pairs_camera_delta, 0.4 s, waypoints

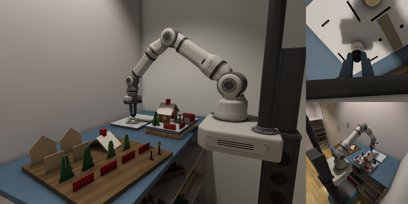R -132 79 1278, 1 98 18, 86 -10 50, 15. Base. Camera 387, 0 -98 -17

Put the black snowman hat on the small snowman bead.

position x=+1 y=+4 z=+1 rotation rx=-0.3 ry=-0.2 rz=-0.1 grip=+17 | base forward=+0 left=+0 turn_left=+0.0
